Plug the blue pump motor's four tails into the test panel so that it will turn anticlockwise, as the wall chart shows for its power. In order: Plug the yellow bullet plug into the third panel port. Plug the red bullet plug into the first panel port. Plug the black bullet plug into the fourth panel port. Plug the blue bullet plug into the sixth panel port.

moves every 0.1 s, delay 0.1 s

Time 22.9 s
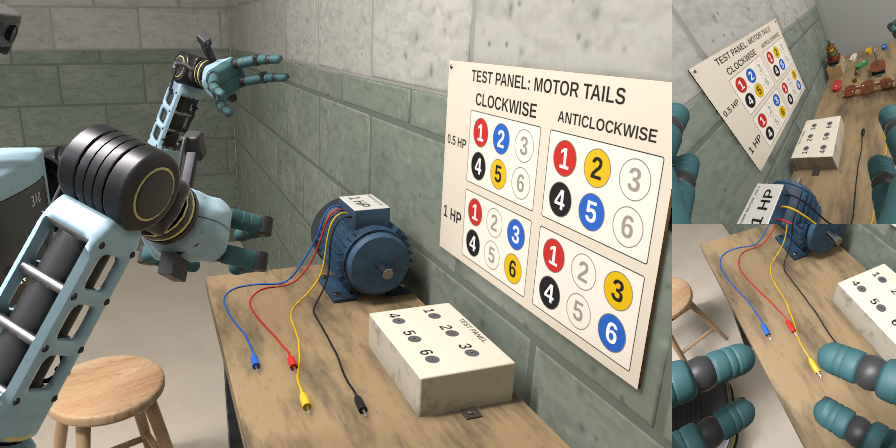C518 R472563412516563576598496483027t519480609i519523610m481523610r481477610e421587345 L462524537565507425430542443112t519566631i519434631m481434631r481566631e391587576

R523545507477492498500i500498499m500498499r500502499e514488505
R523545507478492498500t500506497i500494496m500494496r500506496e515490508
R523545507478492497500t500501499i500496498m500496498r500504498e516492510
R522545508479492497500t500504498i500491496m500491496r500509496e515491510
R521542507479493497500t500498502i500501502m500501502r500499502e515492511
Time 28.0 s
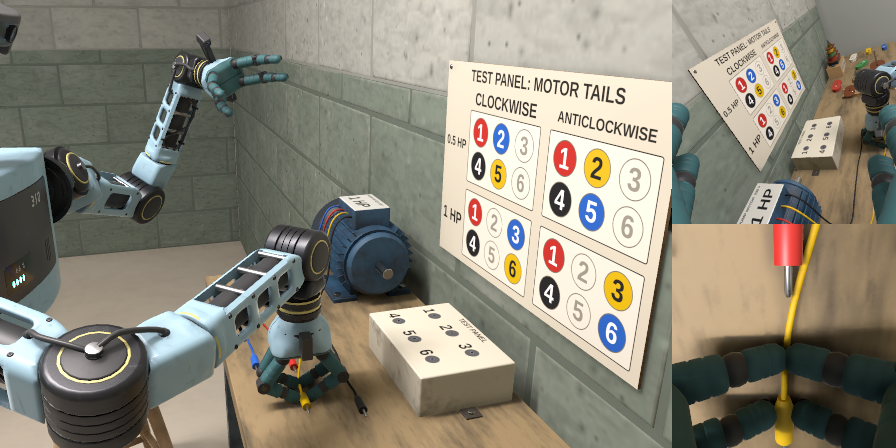C518 R489623439500600501597500526000t519495608i519507608m481510608r481489607e446579376 L462524537565507425430542443112t519566631i519434631m481434631r481566631e391587576

Rt500511490
hold
Ri500483485m500484486
hold
hold
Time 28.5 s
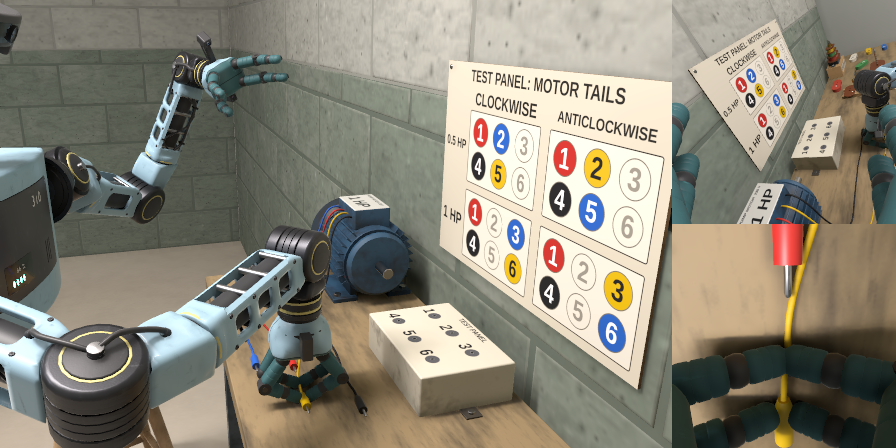C518 R489624439500600501597500526000t519496607i519506608m481510607r481490607e446579376 L462524537565507425430542443112t519566631i519434631m481434631r481566631e391587576

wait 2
Rr500516487
R499498499
R499489499
R501479499503501499500
R503470500506503498500
R507465500510505497500
R511462501514508496500
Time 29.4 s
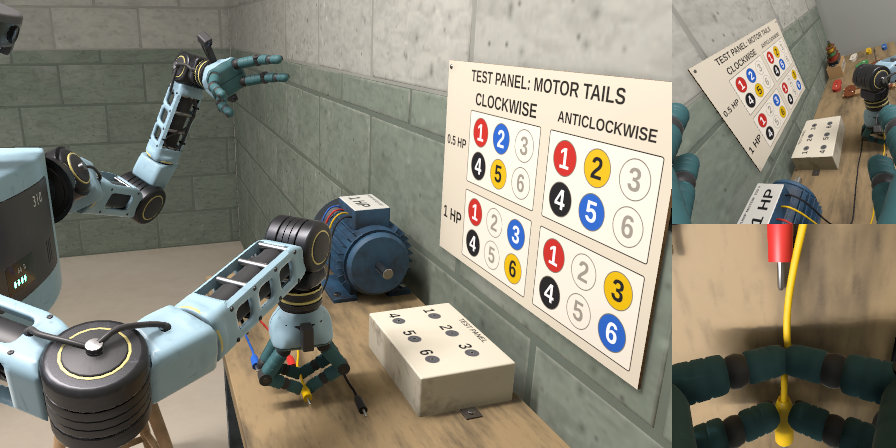C518 R490617439501600504597498524000t519496607i519506608m481510607r481490607e446576374 L462524537565507424430542443112t519566631i519434631m481434631r481566631e391587576

R516461501517510495500
R518461502520511494500
R521464501521512494500
R524468501521512494500
R528474500521512494500
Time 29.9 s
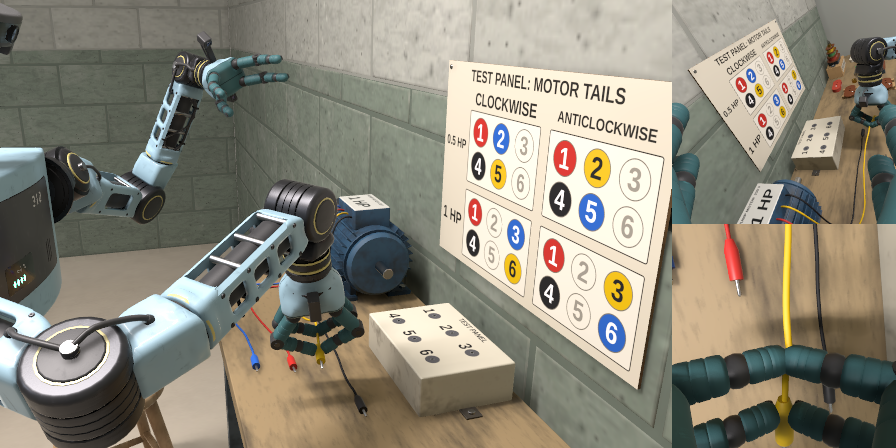C518 R497601441510595529599487507000t519496607i519506608m481510607r481490607e444574369 L462524537565507424430542443112t519566631i519434631m481434631r481566631e391587576

R531480500521512493500
R534484500521512493500
R535487500521512493500
R536488500521512493500
R536488500521512493500
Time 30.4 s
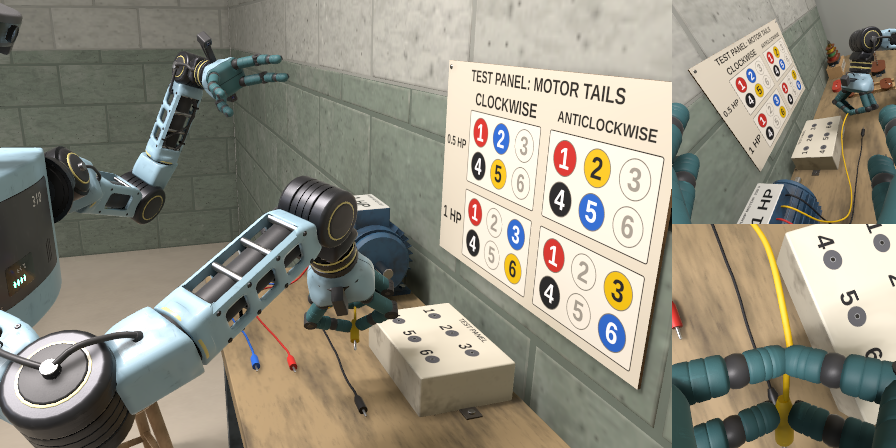C518 R511593442525582552597480486000t519496607i519506608m481510607r481490607e443577367 L462524537565507425430542443112t519566631i519434631m481434631r481566631e391587576

R536488500521512493500
R536488500521512493500
R536489500521512493500
R536489500521513493500
R536489501521513493500
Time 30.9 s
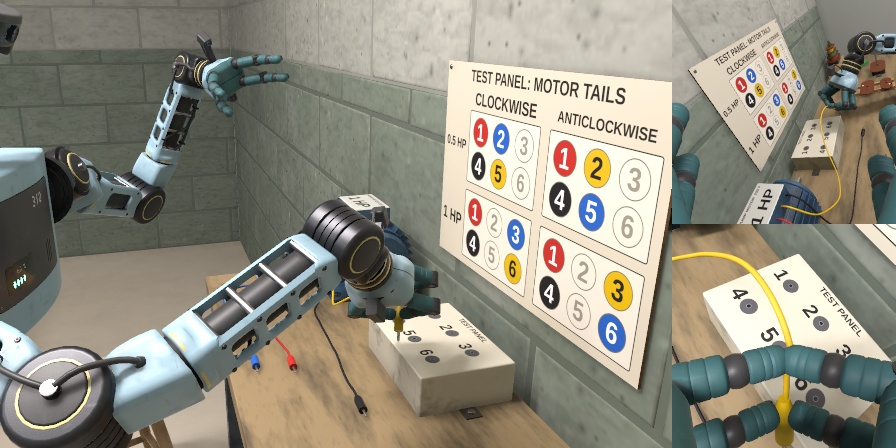C518 R527588443541561568591480464000t519496607i519506608m481510607r481490607e443581369 L462524537565507425430542443112t519566631i519434631m481434631r481566631e391587576

R535489501521513493500
R535489501521512493500
R533491501521512493500
R530496501521513493500
R525503501521513493500
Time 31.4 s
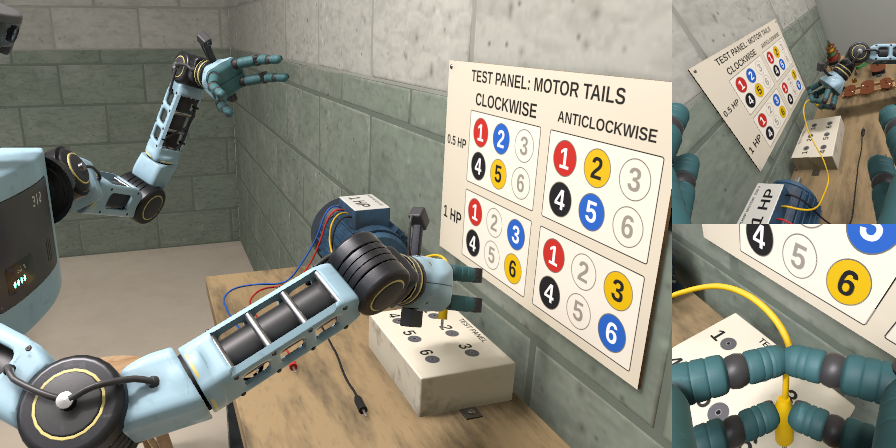C518 R542583444557536574582487444000t519496607i519506608m481510607r481490607e443586375 L462524537565507425430542443112t519566631i519434631m481434631r481566631e391587576

R519509501520513493500
R513513501519512493500
R508514500516510494500
R505512500512508495500
R503508500508505497500
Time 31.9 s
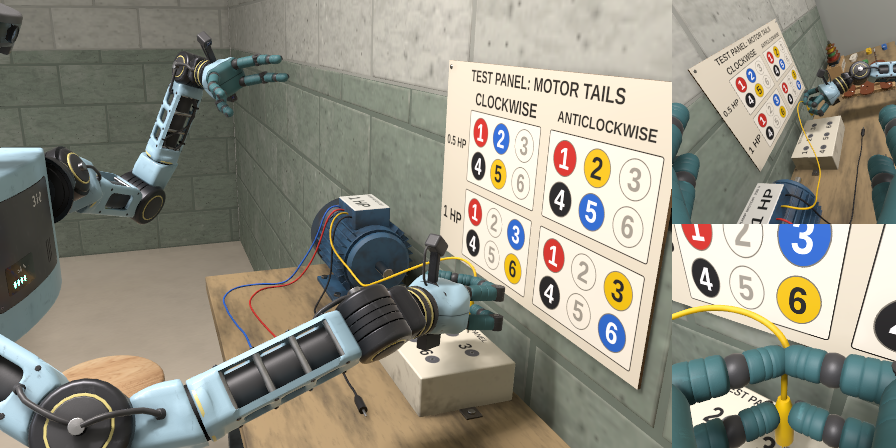C518 R550586444571511570571497429000t519496607i519506608m481510607r481490607e440595379 L462524537565507425430542443112t519566631i519434631m481434631r481566631e391587576

hold
hold
hold
hold
hold
hold
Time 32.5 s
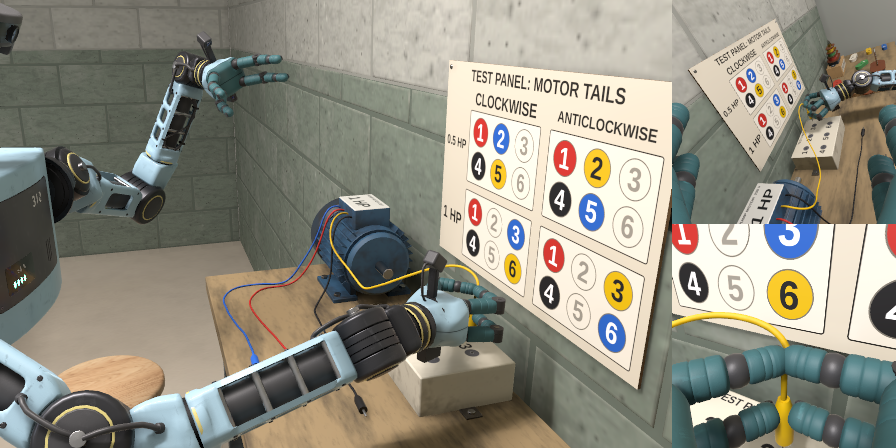C518 R551588444573506568568500427000t519496607i519506608m481510607r481490607e439597381 L462524537565507425430542443112t519566631i519434631m481434631r481566631e391587576

R498499498
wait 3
R500505499501500500500
R502511499502500500500
R502514498
R500514499
